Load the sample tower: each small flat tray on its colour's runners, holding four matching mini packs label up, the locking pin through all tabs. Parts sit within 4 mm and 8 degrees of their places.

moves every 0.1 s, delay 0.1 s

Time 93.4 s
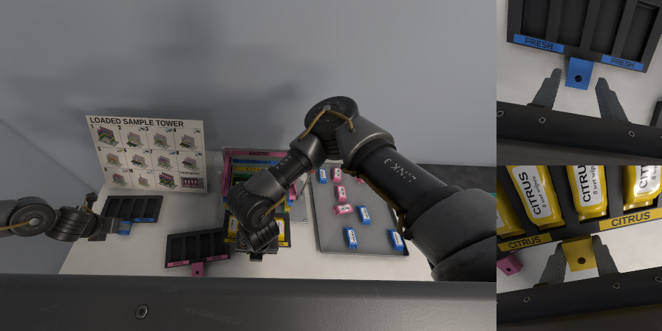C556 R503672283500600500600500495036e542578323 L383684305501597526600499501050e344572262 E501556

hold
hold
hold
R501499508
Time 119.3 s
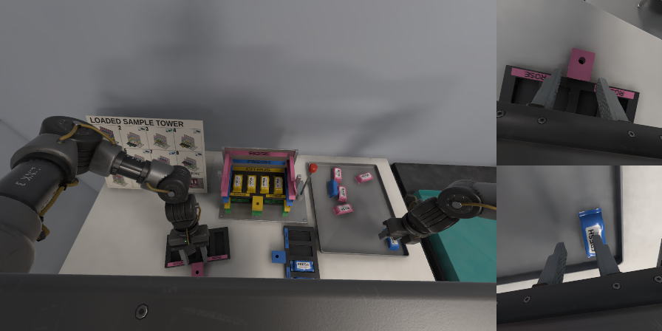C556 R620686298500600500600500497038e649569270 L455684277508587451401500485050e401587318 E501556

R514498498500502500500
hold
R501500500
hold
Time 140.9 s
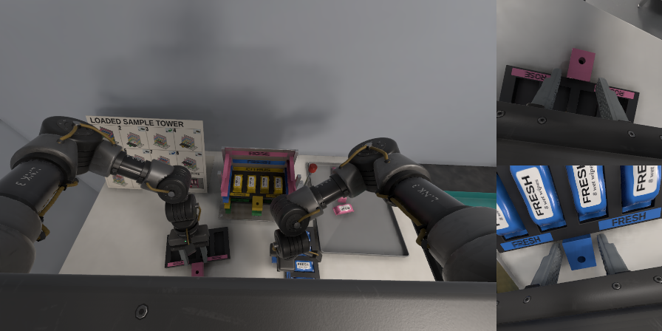C556 R525693282500600500496500400050e571599316 L455684277508587451401500485050e401587318 E501556

hold
R500499500500500500500
hold
R501498500
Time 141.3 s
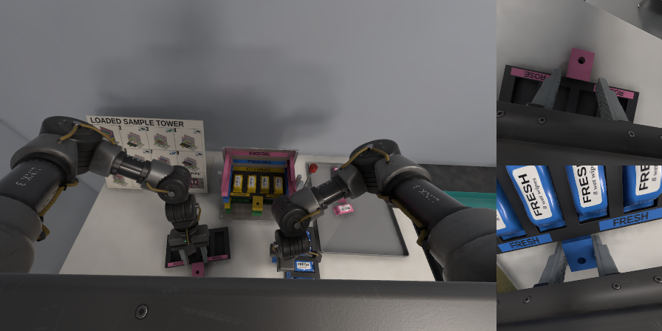C556 R525693282500600500496500400036e573600315 L455685277508587451401501485050e402587318 E501556

R500490500
R499480500
R497474497500498499500
R493473493499495499500
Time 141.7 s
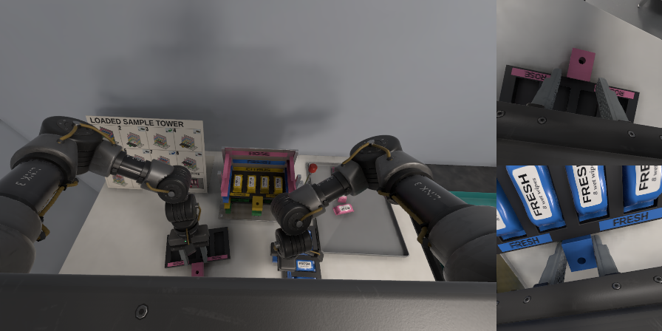C556 R525688282499600500496500400036e572598316 L455684277508587451401500485050e401587318 E501556

R483476482498487500500e462481511
R475477473496478500500e446478511
R475471473496468501500e446475508
R479462482498462502500e453464510
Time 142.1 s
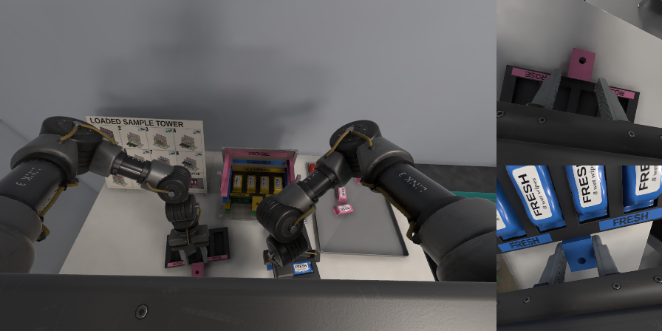C556 R517678274499600496519496402036e558591321 L455685277508587450401500485050e401587318 E501556

R489457495499460504500e471451513
R496458506500460504500e489452513
R496468510501460503500e497464510
R491480510502460502500e490475503
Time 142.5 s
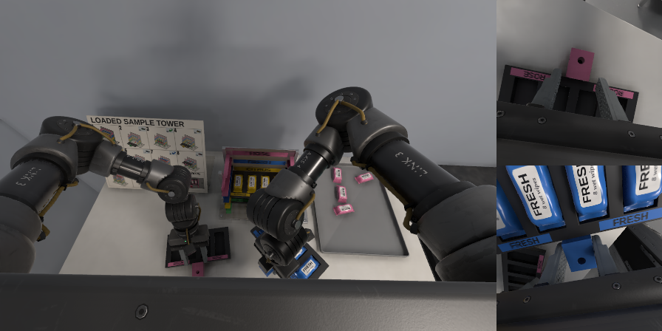C556 R513662273496600494569498428036e547574325 L455685277508587451401501485050e402587318 E501556

R484490507503460500500
R479497506505461499500
R479502507506467498500
R483504510505475499500
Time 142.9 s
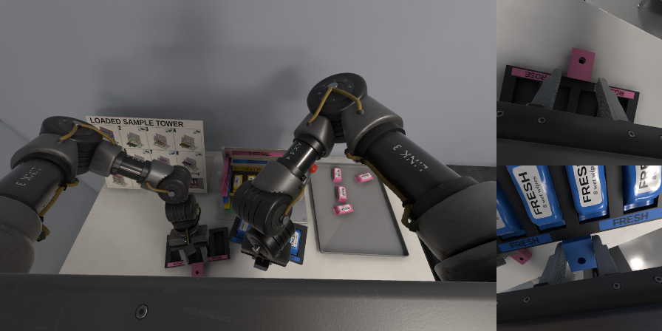C556 R507658276498600496597501477036e540567325 L455685277508587451401500485050e402587318 E501556

R492503517503485499500
R499501521
R502499517
hold
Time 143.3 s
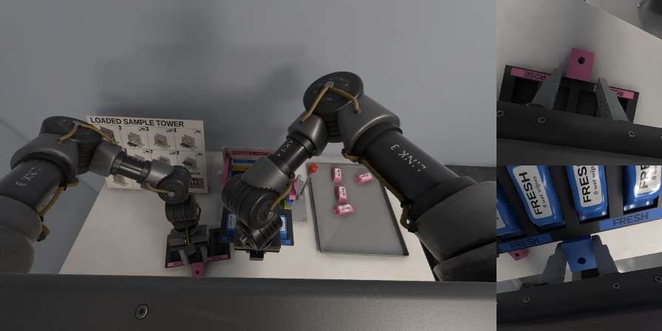C556 R503660282500600499600500496036e538566325 L455685277508587451401500485050e402587318 E501556

R499499500502500501500
hold
R500499499
hold
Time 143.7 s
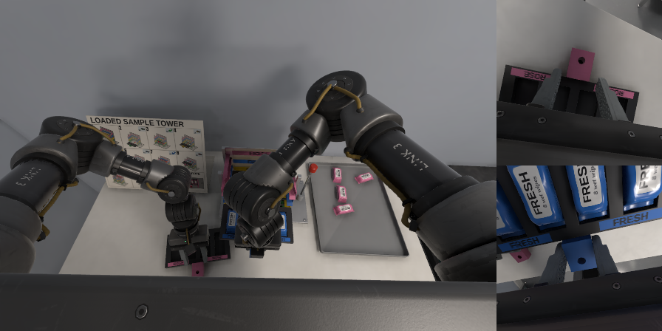C556 R503660283499600500600501495036e540566326 L455685277508587451401501485050e402587318 E501556

hold
hold
R500499500
R500499500
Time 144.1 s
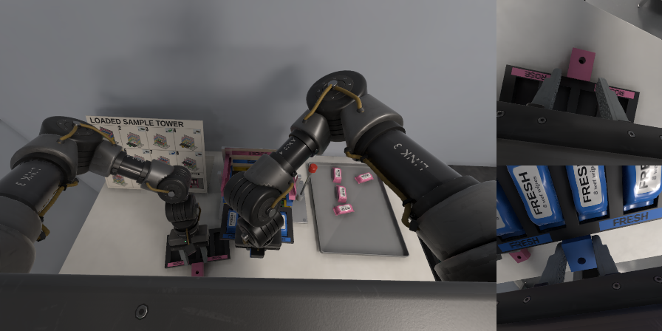C556 R503660283499600500600501495036e539566325 L455685277508587450401500485050e401587318 E501556

hold
hold
R501499509501500499500
R502500518
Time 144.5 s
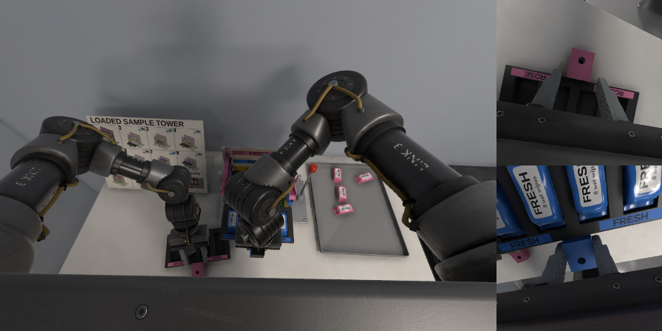C556 R504660283499600500600501496036e540566325 L455685277508587451401501485050e402587318 E501556

R502500525
R502500529
R502499533
R502499534e518492504
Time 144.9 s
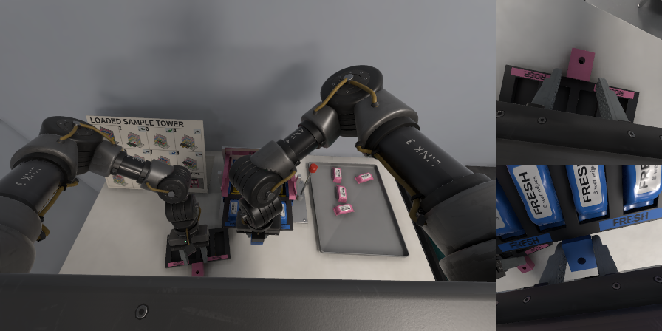C556 R504660294500600500600500496036e546565327 L455685277508587451401501485050e402587318 E501556

R502499538e515490503
R502499541e516491503 L500501499
R502499542e513492502 L500507495
R502499540e511492502 L501513491
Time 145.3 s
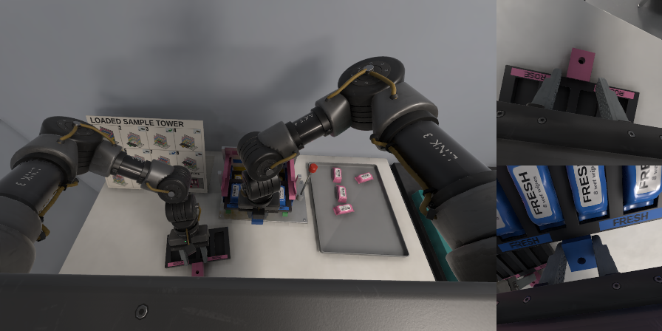C556 R505660310500600500600500496036e553561329 L455685277508587451401501485050e402587318 E501556

R502499531e506494501 L502516489500501501500
R502499522e502498500 L502516490
R501499516e501499500 L501510494500500500500
R501500513e500499500 L500504497
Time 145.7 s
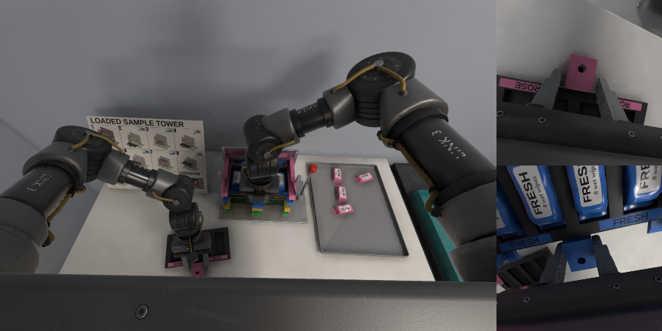C556 R505661322500600500600500496036e556560329 L456692273507586450401500486050e404592316 E501556

R500499508e499499500
R500499503e499500500
Re499500500
hold
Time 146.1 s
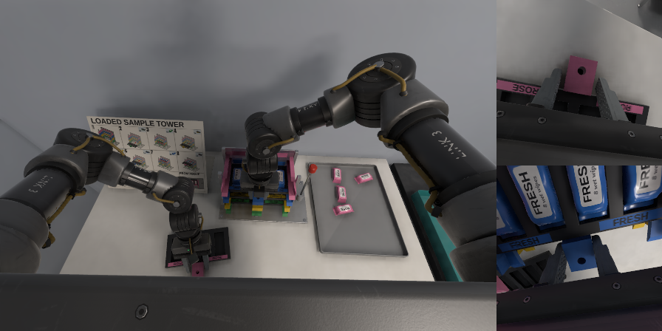C556 R506661324500600500600500495036e557560329 L456692273507586450401500486050e404593316 E501556

hold
R500500501500500500514 L500500500500500500470
hold
hold
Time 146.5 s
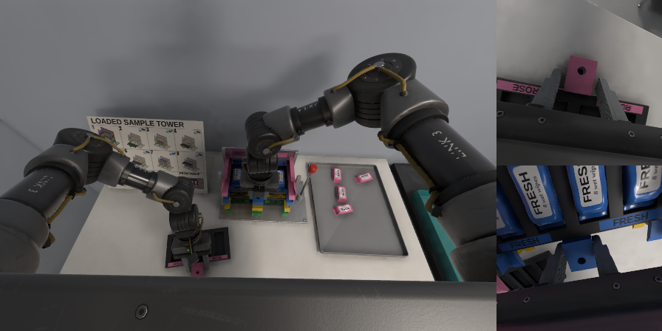C556 R506661324500600499600500495036e557560329 L456692273507587450401500486043e404593316 E501556

R500500501
hold
hold
R500496499
R500490500
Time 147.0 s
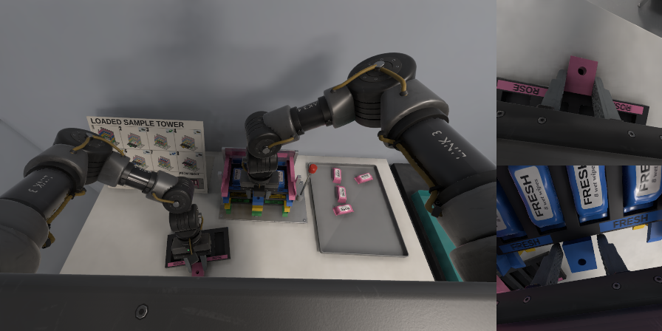C556 R506661325500600500600500495050e557560329 L456692272507587450401500486036e404593316 E501556

R500487500
R500488500
R501487496500498500500 L500495500
R503484490500494500500 L500485500
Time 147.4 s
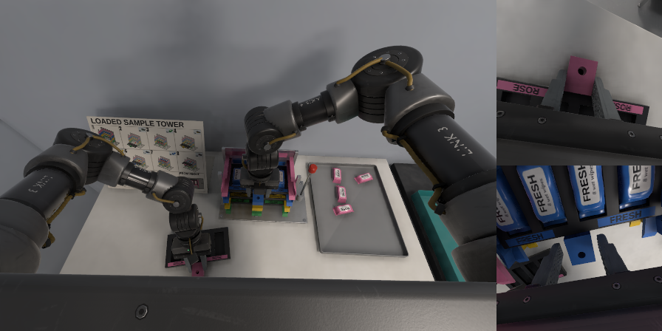C556 R505657325500600500600500495050e558557329 L456692273507587450401500486036e404593316 E501556

R509482478500485501492 L503478500
R517483463499473502500e515483501 L509476498500499500500e499492504
R525487454498464503500e518486500 L523480495500496500500e511495507
R532493454498460502500 L542486492500493500500e527503508
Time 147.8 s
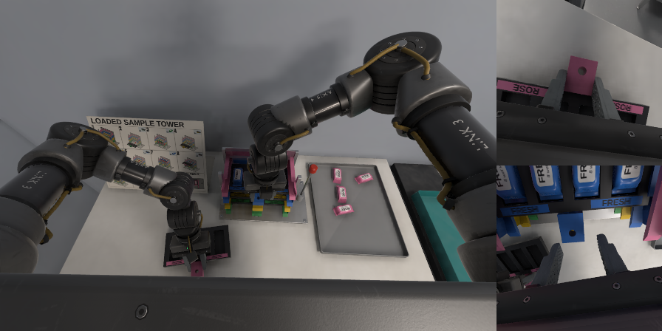C556 R509650316499600500599501516049e562551329 L457685272507586450401500485036e403589317 E501556

R539501462499459501500 L557492491500491500500e540510507
R545509471499458500500 L566495490500489500500e546515503
R550517481500459500500 L568498491500487500500e547516500
R556524490501460499500 L569500491500486500500e548516497
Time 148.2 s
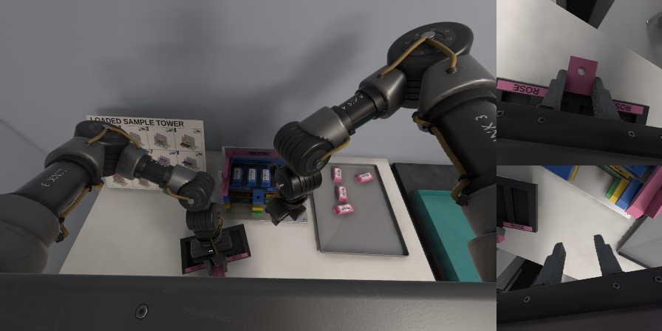C556 R524649301498600497573503568042e571550329 L478680269513586451404499473036e417592320 E501556

R559529499502463499500 L568504493501486500500
R559531508502466500500e575531475 L569507496501485500500
R559532516502470500500e579530466 L568510499501483500500
R559531523501475500500 L567513503501482500500
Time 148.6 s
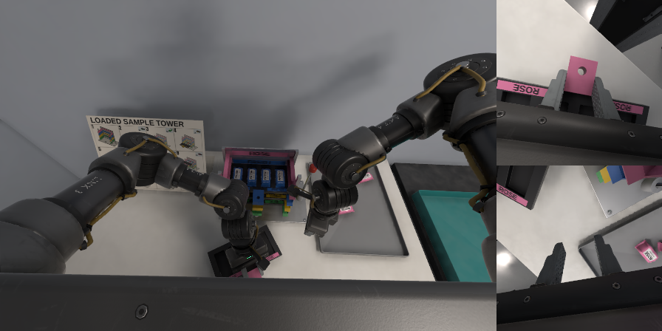C556 R547660300499600499529501596042e595560324 L506682266522586454411499454036e437599317 E501556

R555530528501479500500 L558513506501483499500
R551528532501482500500e546513465 L542511507502487499500
R549527534501485499500e534514470 L524507506502491500500
R549527536500487499500e523510478 L509503504501496500500
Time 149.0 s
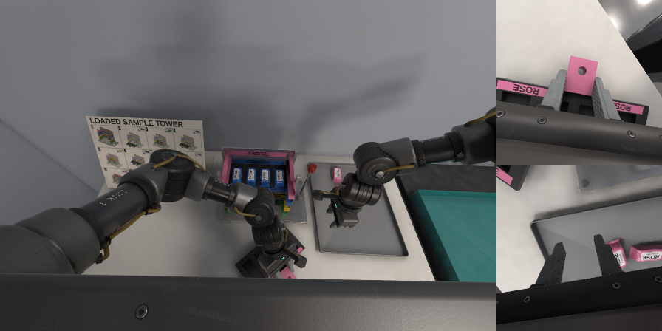C556 R570673311499600500498500600042e619567309 L529687268532586461424499435036e451606311 E501556

R543524533500489500500e512505488
R534518526500492500500
R520511516501495500500 L499499500
R508504507
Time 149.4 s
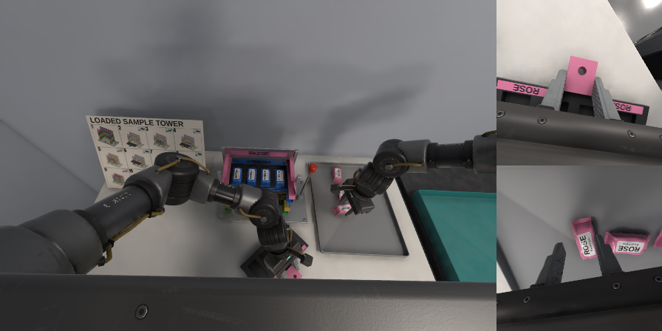C556 R588683324500600499482501598042e626570303 L532688269534586463426500433036e453606310 E501556

hold
hold
hold
R500500500
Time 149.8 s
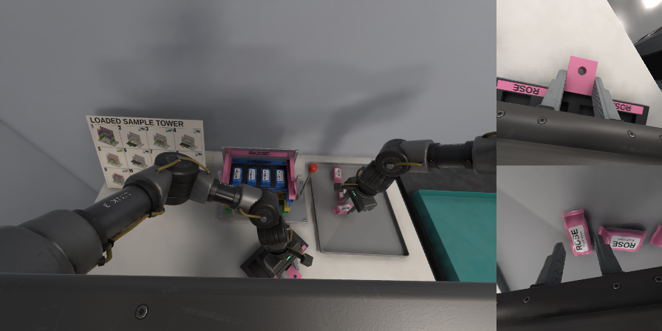C556 R590684326500600500480500598042e627570302 L533688269534586463426500433036e453606310 E501556

hold
hold
R499499499
hold
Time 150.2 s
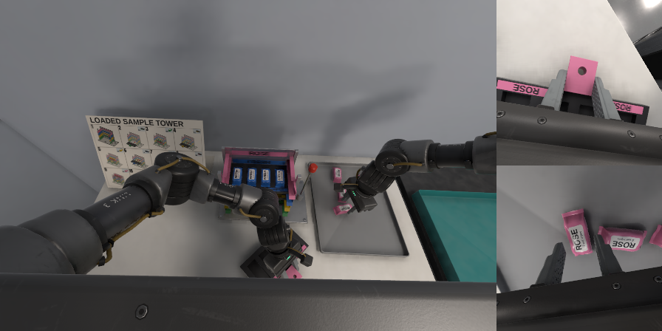C556 R590684326500600500481500598042e627570302 L532688269534586463426500433036e453606310 E501556

R499500500
hold
hold
R499505500500499500500 L500506500
R499511500 L500512500500499501500
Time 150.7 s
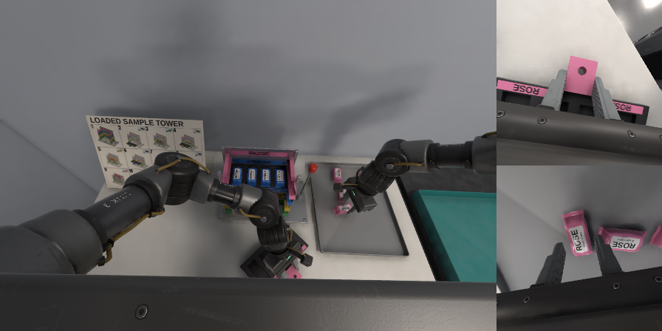C556 R590684326500600500481500598042e627570302 L532688269534586463426500433036e453606310 E501556

R499514500 L500509499
R499513500 L500503500
R500508499 L500500500501500500500
R500503500500500499484 L500500500500500500515
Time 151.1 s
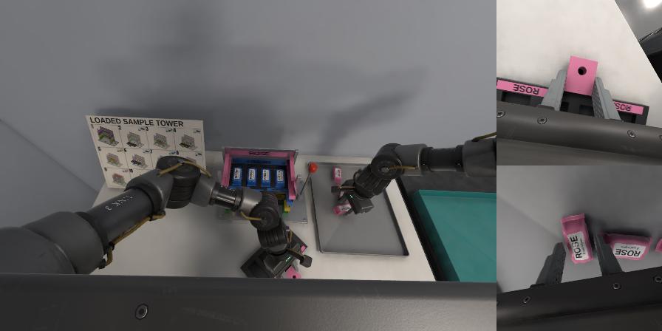C556 R590689326500600500480500598042e625574303 L533691269534587463427500432036e454608309 E501556

R500500500 L500500500500500500500
hold
hold
hold
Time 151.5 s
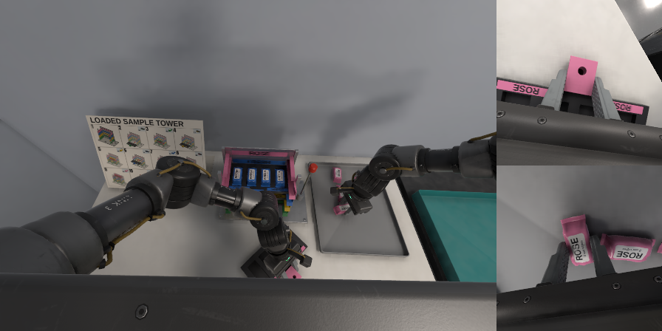C556 R590690326501600500480500598031e624575303 L533691269534587463427500432039e454608309 E501556

hold
L499499500
L497494502
R500498500 L495489505
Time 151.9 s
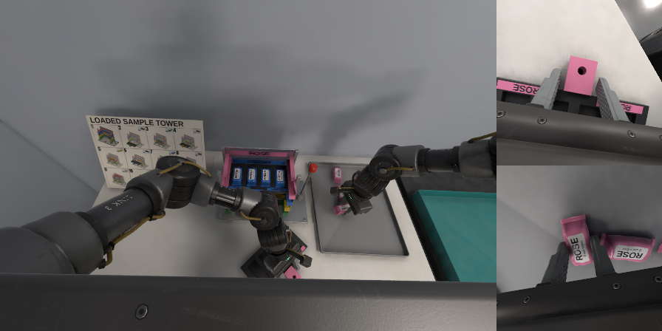C556 R590690326501600500480500598031e624575303 L532691269534587463427500432051e454608309 E501556

R500490500 L495489505
R498481499 L495490504
R494477495500501500500 L489488506501500501500
R487478487499503500500 L478484510503500502500e485484514
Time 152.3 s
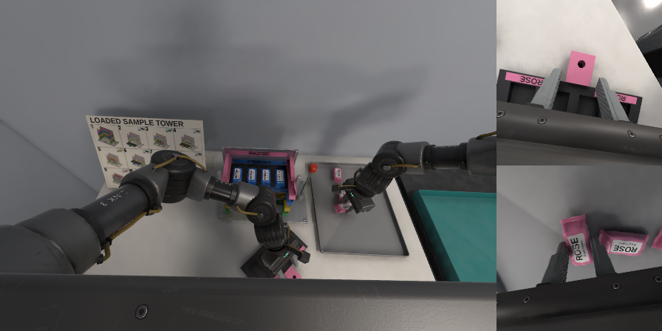C556 R589685326501600500480500598031e626572303 L530686271534587463427500432051e451606311 E501556

R473481475499505500500 L460484514505500505500
R461484464500508500500 L444486516507500507500
R454485458500510500500 L436488517509500508500
R451485457499511500500e474506520 L435488517509500509500
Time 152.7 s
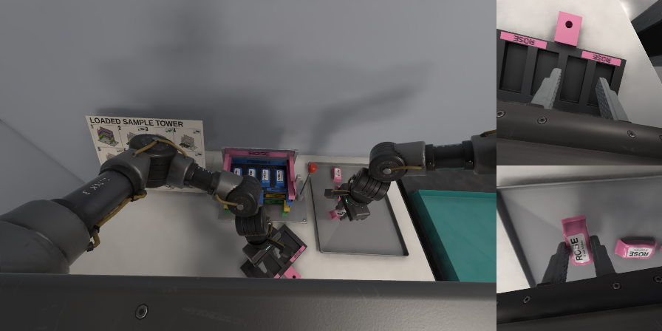C556 R578678314501600500489500599031e625570304 L512680277527592471427500432051e441599317 E501556

R449487457499512500500e462508527 L435488518509501509500
R449488459500513499500 L435488518509501509500
R447490462500515499500 L435488518509500509500e468473509
R443493465499517500500 L434488518509500510500
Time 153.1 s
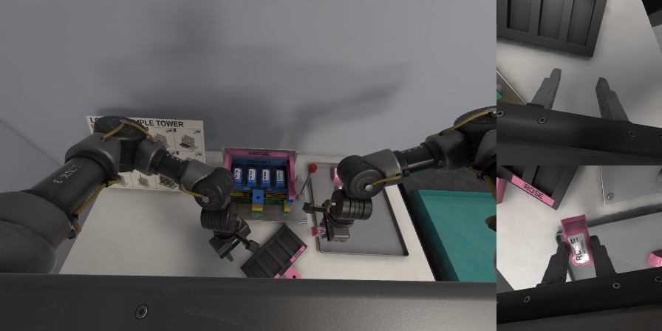C556 R557672297501600500506500600031e611573313 L486675284516597483427500432051e425590322 E501556

R442500467499520500500 L434487518509500510500
R442507468500523500500 L438488517509500509500
R443514469500525499500e416526505 L450490514508500507500
R444519470500527500500e415519498 L464493510506500506500
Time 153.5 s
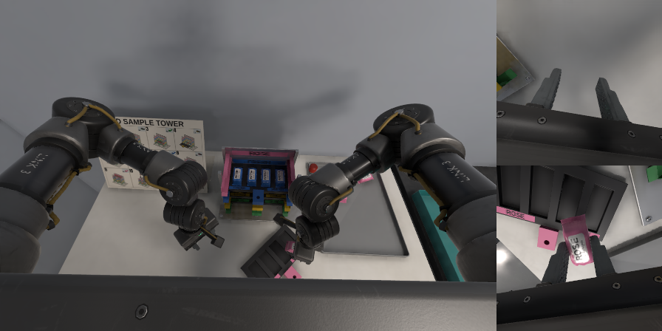C556 R534673283501600499534501594031e580582323 L461670291504600496427500432051e412579324 E501556

R446523472501527500500e423520491 L481496505
R450525474501526501500e437525482
R462520479501521500500
R474514485500515501500
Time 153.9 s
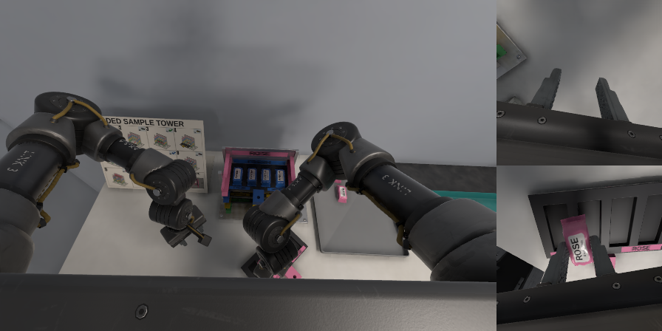C556 R512683272501600499566500575031e549591319 L454669293500600500427500432051e407576323 E501556

R486507493500508501500
R495502498
hold
hold
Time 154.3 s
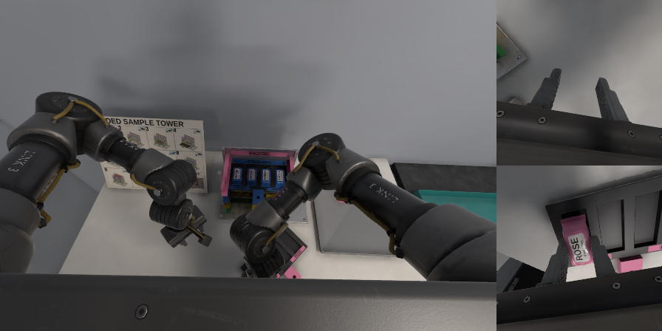C556 R507685269500600500573500568031e541596315 L453669293500600500427500432051e406576323 E501556

R500505501
R499510503
R499512502
R500510501
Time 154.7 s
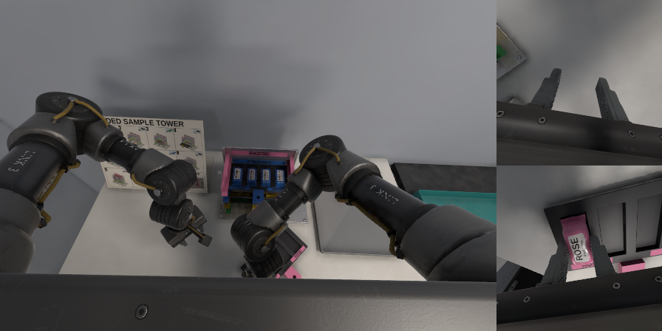C556 R507688270500600499573500568031e542597315 L454669293500600500427500432051e407576324 E501556

R500506500
R500502500500500500514
R500500500500500500509
hold
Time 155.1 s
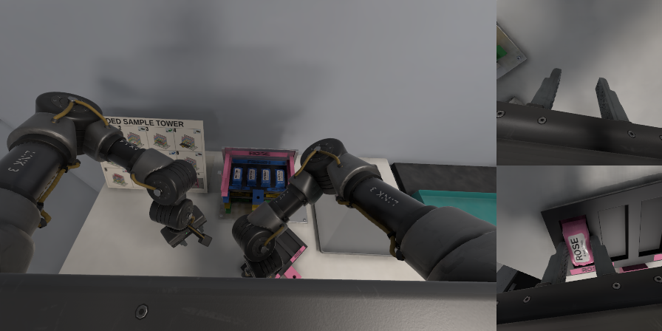C556 R507690270500600500573500568039e543599314 L453669293500600500427500432051e406576323 E501556

hold
R500499500
R500493500
R499486500
R499486500
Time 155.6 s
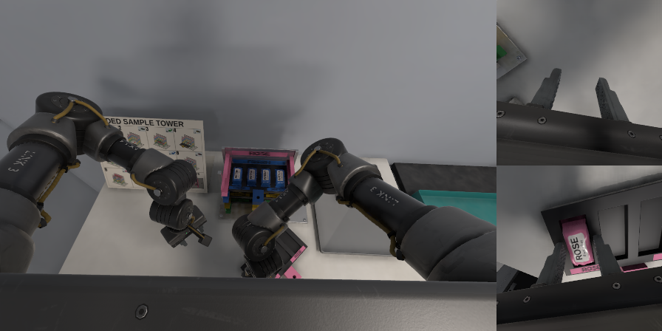C556 R507689270500600499573500568040e543598314 L453669293500600500427500432051e406576323 E501556

R501489500
R507487503500504500500
R514482510500510500503
R527477520500519499500e521469519
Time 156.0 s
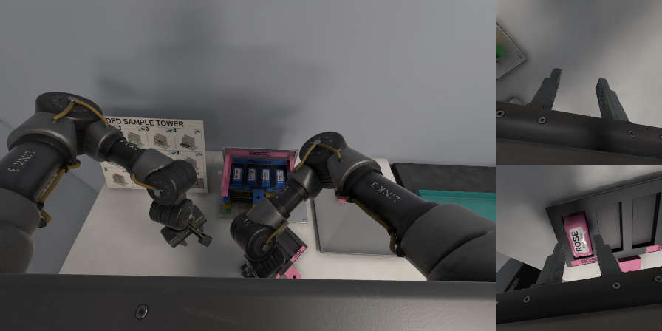C556 R507684270500600500574500567040e543595316 L454669293500600500427500432051e407576323 E501556

R538473527500526499500e533459523
R545472531500530499500e550460521
R548473533500531499500e562464515
R548476534500530499500
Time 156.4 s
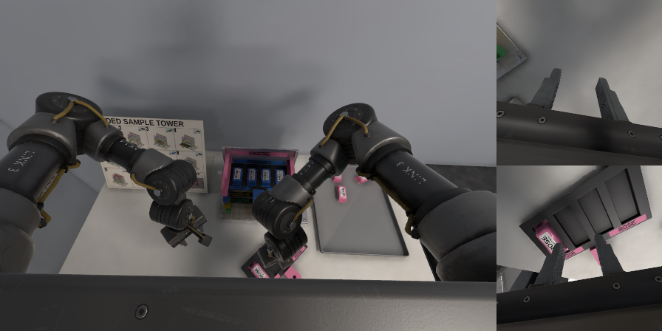C556 R521673281501600500592499538043e557581325 L454669293500600500427500432051e407576323 E501556

R549478535501530499500e574473499
R549483536500528499500e578477490
R550488537500526500500e577476483
R551492539500525500500
